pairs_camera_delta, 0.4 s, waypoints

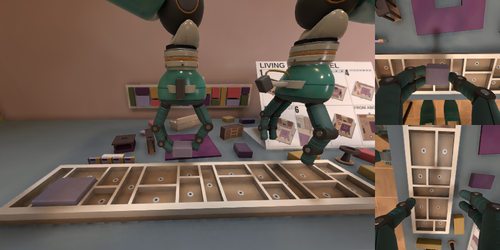R 201 37 274, -1 94 34, -12 -33 93, 79, tips 0 -49 146, 12 48 147, -12 47 147. L -10 40 287, 0 94 34, 100 1 -2, 36, tips 0 26 146, 12 -27 146, -12 -27 146. Base. Camera 228, 0 -94 -33

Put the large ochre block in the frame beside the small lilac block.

R: position x=+116 y=-4 z=+13 rotation rx=+0.0 ry=+21.3 rz=+7.2 grip=+1 thumb thumb_x=+0 thumb_y=+0 thumb_z=+0 index index_x=+0 index_y=+0 index_z=+1 middle middle_x=+0 middle_y=+0 middle_z=+0 | L: position x=+18 y=+19 z=+5 rotation rx=+0.0 ry=-2.7 rz=-1.5 grip=-14 thumb thumb_x=+0 thumb_y=-15 thumb_z=-4 index index_x=+0 index_y=+12 index_z=-4 middle middle_x=+0 middle_y=+12 middle_z=-4 | base forward=+0 left=+0 turn_left=+0.0
